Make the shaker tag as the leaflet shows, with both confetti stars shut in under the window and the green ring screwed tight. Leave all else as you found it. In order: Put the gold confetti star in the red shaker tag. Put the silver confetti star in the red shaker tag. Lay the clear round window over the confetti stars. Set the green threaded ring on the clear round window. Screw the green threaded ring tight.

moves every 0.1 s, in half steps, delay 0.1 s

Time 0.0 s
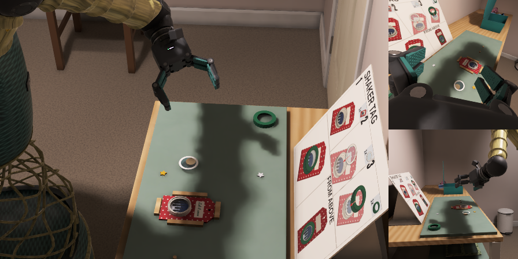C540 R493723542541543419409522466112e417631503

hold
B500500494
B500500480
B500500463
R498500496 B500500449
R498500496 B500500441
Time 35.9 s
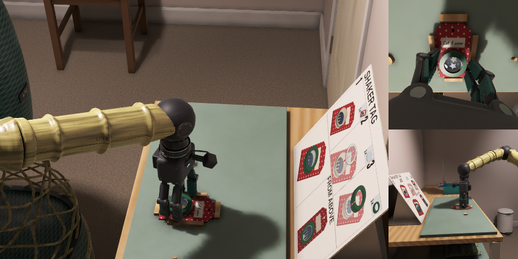C540 R485761496500600500464500407067e382674440

hold
R501500502500500500490
hold
hold
R498498501
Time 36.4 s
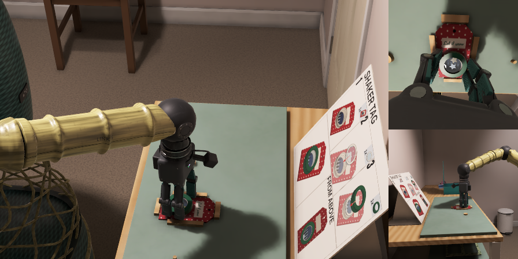C540 R485761497500600500464500407058e382674440

hold
hold
R498500501500544500495
R498502501500586500500
R499502503501600502500e502472517
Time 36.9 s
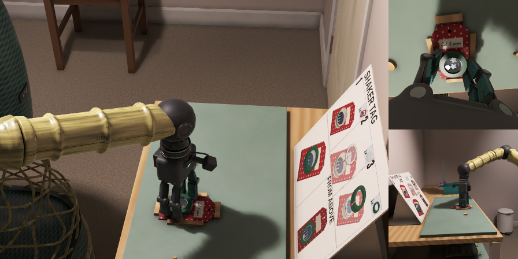C540 R485761496500600500429500429058e382671442

R499502503501600502500
R499502503500600500500e502468521
R499502503500602500500
R499502503500602500500
R499502503500602500500e505460531
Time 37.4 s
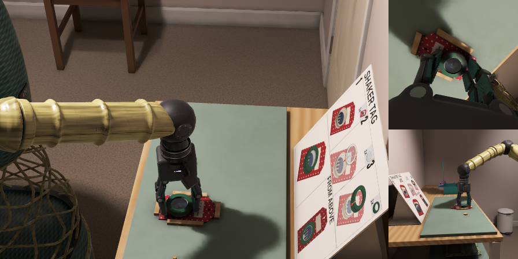C540 R485761496500600500402500518058e382661448

R499502503499600503500
R499502503499600503500e509458538
R500502504499600503500
R500502504501600502500e510456545
R500502504501600502500
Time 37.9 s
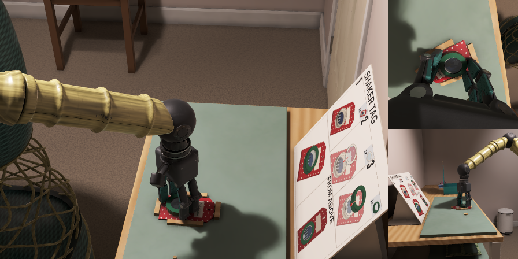C540 R485761496500600500450500587058e384649459

R499502503501600502500e513454554
R500502504499600503500
R500502504499600503500e516454564
R500502504501598502500
R499502503500600500500
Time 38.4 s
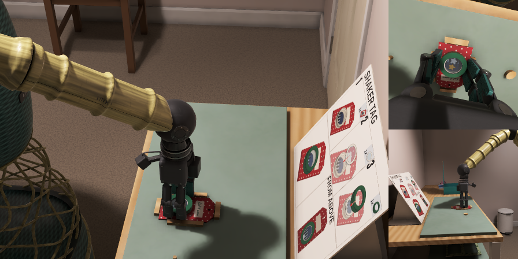C540 R485761496500600501542499591058e387636475

R499502503498602501500e521456579
R499502503499600503500
R499502503499600503500
R499502503499594503500e528472583
R499502503499556503500
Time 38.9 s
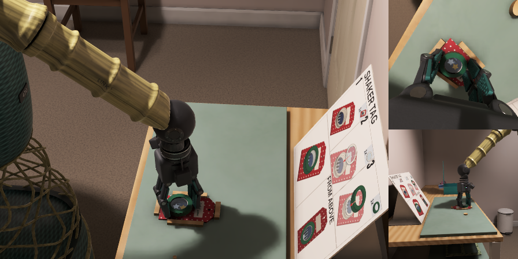C540 R485761496501600501598499519058e393626497

R499502503499518503500
hold
hold
R499502503499498503510
R498502501501498502509
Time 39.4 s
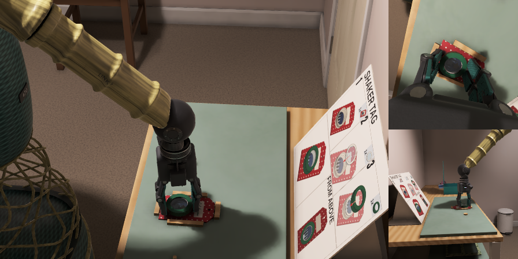C540 R485762497501600500599499510067e394625500

hold
hold
R499500503500478500500
R499500503500438500500e486518448
R500500500500410500500
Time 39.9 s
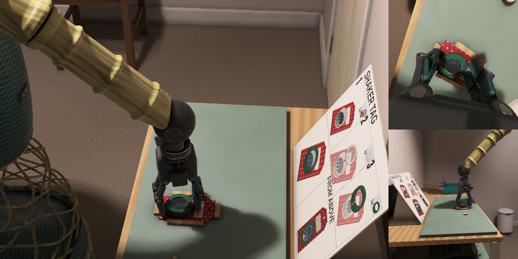C540 R485762497500600500595500532067e392627494

R502500499500402500500e479536418
R501498502499402498500
R500498500501404497500
R500498500502404499500e483546425
R500500500500404500500
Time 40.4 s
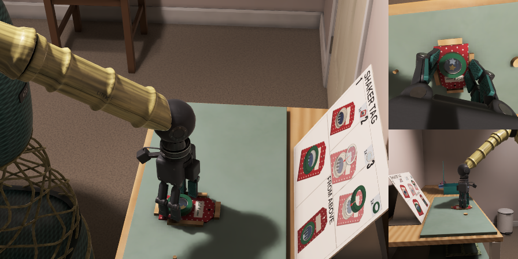C540 R485762497500600500530500595067e387638473

R501500502500402500500e488548434
R501500502500404500500
R500500500502404499500e489550445
R501500502502404499500
R500500500499404498500e492548455
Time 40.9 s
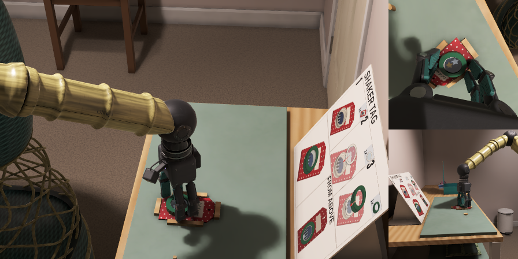C540 R485762497500600500434500575067e384651457

R500500500499404498500
R500500500500402500500
R500498500500402500500e496544463
R499500503500402500500
R500500500500402500500
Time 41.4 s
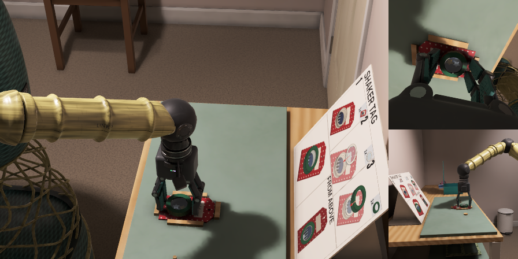C540 R485762497500600500400500490067e383663447

R500500500500402500500e498538474
R501498502502404499500
R498500501502404499500
R500500500499402498500e496532480
R499500503500426500500
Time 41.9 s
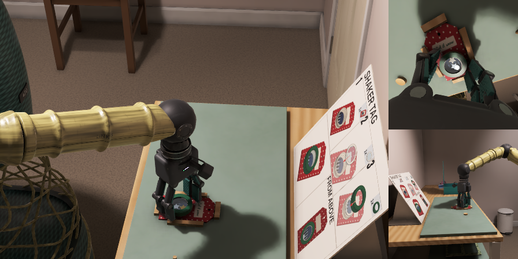C540 R485762497500600500441500419067e382672441

R501500502500466500500
hold
hold
hold
R500500500500500500490
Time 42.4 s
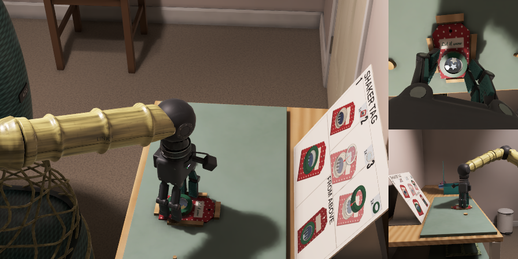C540 R485762497500600500454500411067e382673440

hold
hold
hold
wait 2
R498500501500544500496
R499502503500586500500e502478512
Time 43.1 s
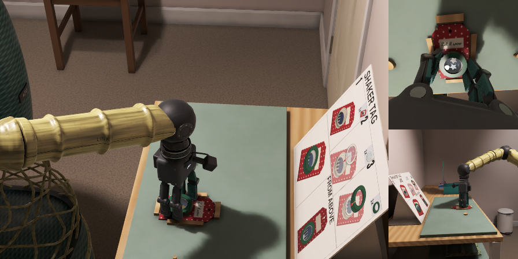C540 R485762497500600500450500413058e382672441

R499502503500600500500
R499502503501600502500
R499502503501600502500e503466523
R499502503500598500500
R499502503499598503500e506464528
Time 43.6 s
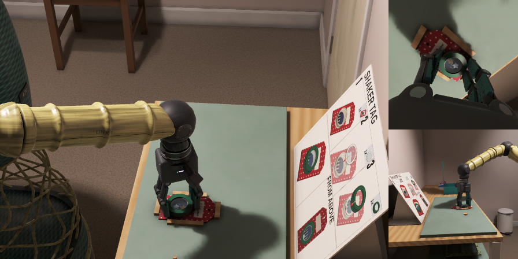C540 R485762496500600500400500491057e383663447

R499502503499600503500
R499502503501600502500
R499502503500600500500e507458539
R499502503499598503500
R499502503499600503500e511454546
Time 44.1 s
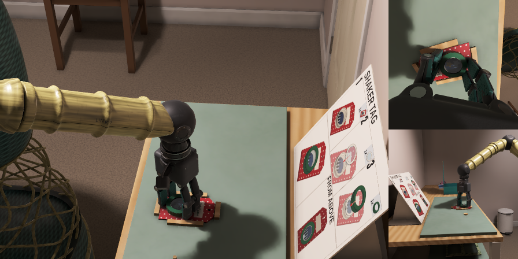C540 R485762496500600500443500582057e384651457

R500502504499600503500
R500502504501600502500
R500502504501600502500e513454559
R497502504501600502500
R497502504501600502500e518456568
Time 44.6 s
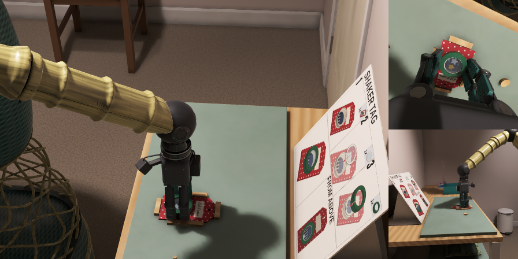C540 R485762496500600500526500597057e387638473

R498502505499600503500e520458571
R498502505499600503500
R498502505499600503500
R498502505499600503500e525468582
R497502504499594503500
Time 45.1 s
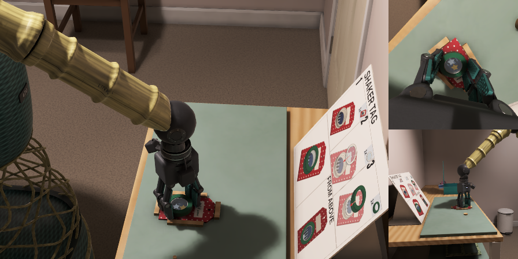C540 R485762496501600500594499534057e392628494

R497502504499556503500
R497502504499518503500
hold
R497502504501500502500
hold
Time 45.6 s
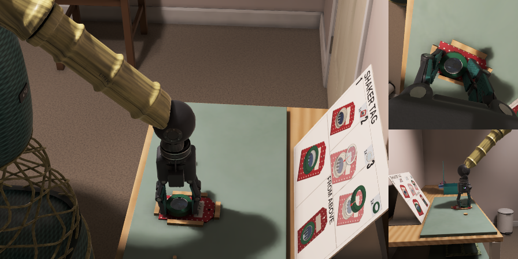C540 R485762496501600500600499499057e394625501

R497502504501498502490
R500502504
hold
R502502495
R501502486
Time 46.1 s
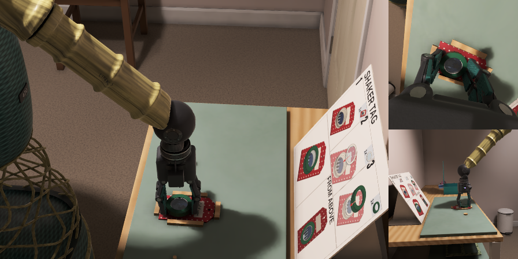C540 R485762496501600500600499499056e394626500

R500502491
R500502500
R501502502
R499502503
R499502503
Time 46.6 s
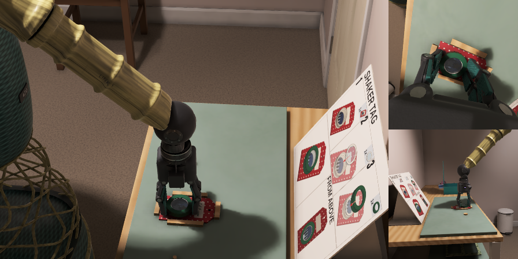C540 R485762496501600500600499499056e394626500

hold
R498500505
hold
R499502494
R501502486
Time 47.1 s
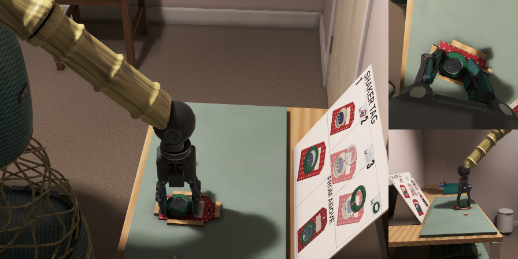C540 R485762496501600500600499499056e394626500

R501502493
R502502499e504500503
R501502502e505500504
R501502502498500501500e504500503
R499502503
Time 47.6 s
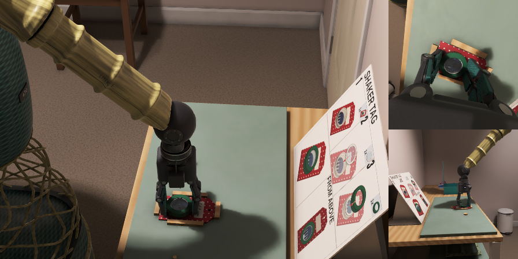C540 R485762496501600500600499499056e394626500

hold
R500500504
hold
R499502494
R501502486
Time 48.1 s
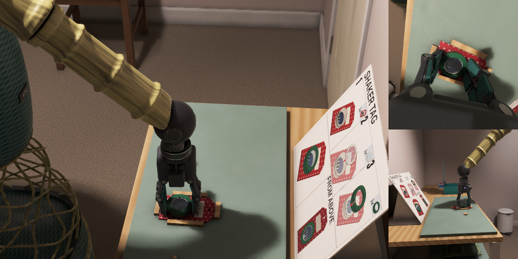C540 R485762496501600500600499500056e394626500

R500502491
R502502499
R501502502
hold
R501502502
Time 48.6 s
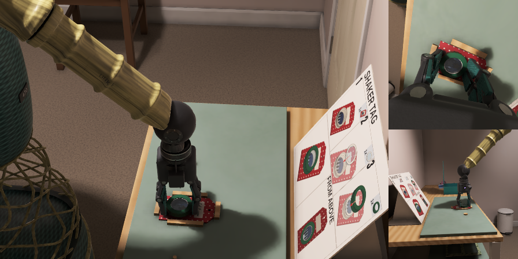C540 R485762496501600500600499499056e394626500

R499502503
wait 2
R499500503
hold
R501500493
R502500483
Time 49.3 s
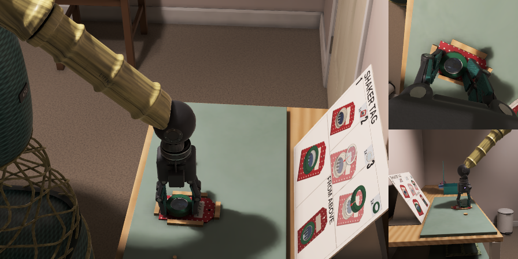C540 R485762496501600500600499499056e395626500

R502500490
R501502497
R502502499
R500502500
R500500500
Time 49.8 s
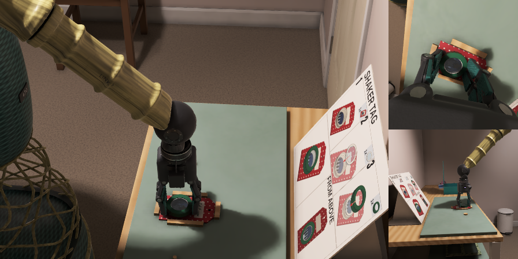C540 R485762496500600500600500499056e395626500

R501500502
R499500503
hold
R501500493
R501500484
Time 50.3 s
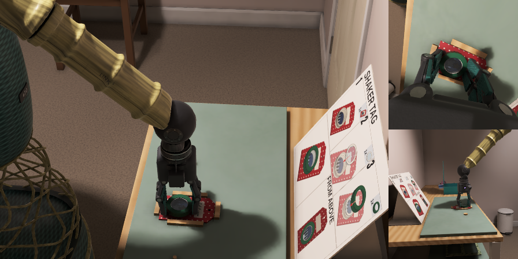C540 R485762496501600500600499499056e395626500

R502500490
R501502497
R502502499
R500502500e502502499
R500500500
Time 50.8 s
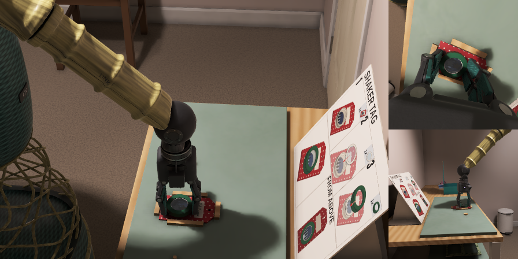C540 R485762496500600500600500500056e394626500

R501500502
R499500503
hold
R501500493
R501500484
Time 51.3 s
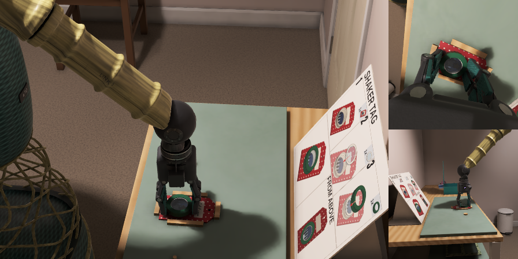C540 R485762496501600500600499499056e394626500

R502502490
R501502497
R502502499
R500502500
R500502500
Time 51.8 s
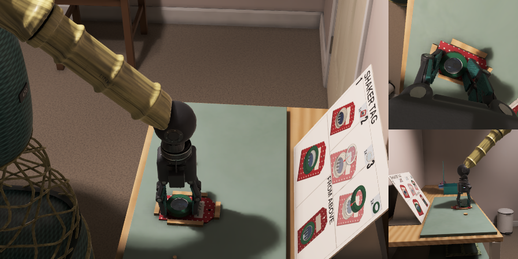C540 R485762496500600500600500499056e394626500

R500502500
hold
R500502500
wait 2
R500502500501514502500
R500502500501526502500
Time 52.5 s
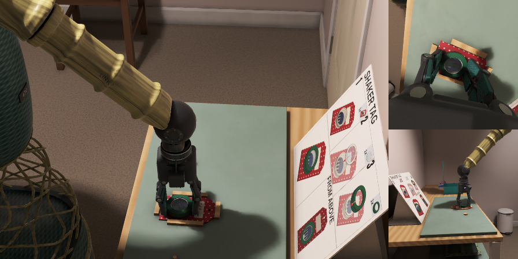C540 R485762496501600500600499498056e395625501

R500502500500522500500
R500502500500514500500
hold
hold
R500500500500500500500
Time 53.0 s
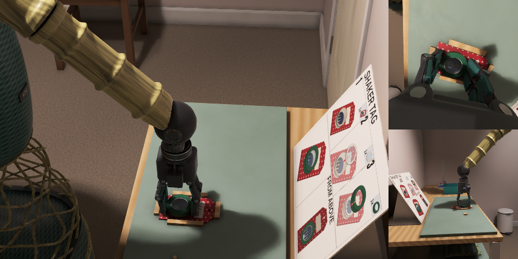C540 R485762496500600500599500490057e396625503

hold
hold
hold
R500500500500500500500
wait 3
R500500500500500500519
hold
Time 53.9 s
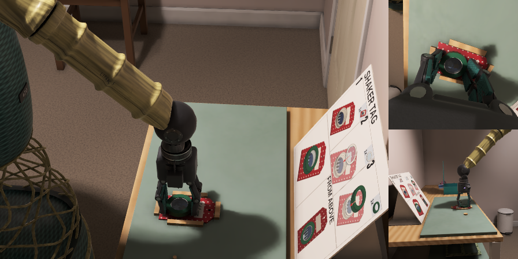C540 R485762496500600500600500490057e395625503

hold
hold
R501494502500504500500
R500472500500508500500
R500448500497506495500
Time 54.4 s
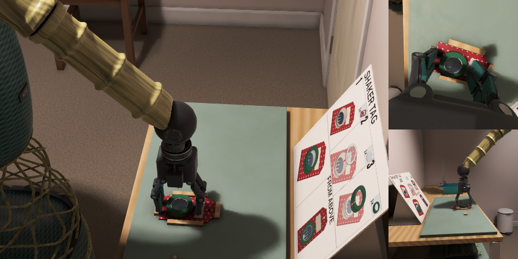C540 R485758496501600500599499487076e394624504

R498434501490502476500
R496430502484500457500
R494436506480500445500
R494446506481500442500
R496466505485500458500
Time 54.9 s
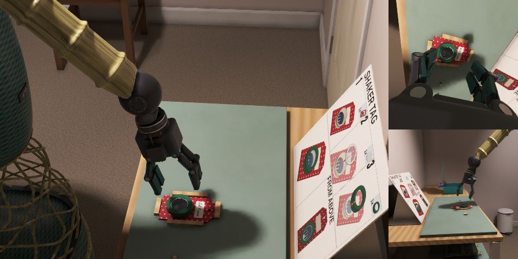C540 R484742496542590486589456490076e374611519

R495480503491500475500
R496488502493500483500
R496488500494500485500
R496486502494500485500
R496488502494500485500
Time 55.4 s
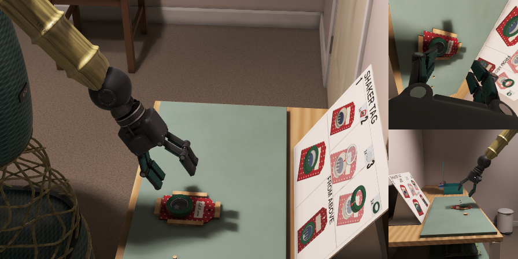C540 R483739496555581481582443492076e369608530

R496486500494500485500
R494484501493500483500e500494561
R491480505493500479500e516498611
R488478511493500474500e525504645
R490482515495500482500e518508606
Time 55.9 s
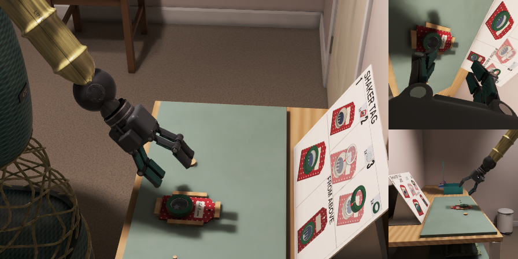C540 R481734497569569477570429496076e370607551

R497492504e507504539
hold
hold
hold
hold
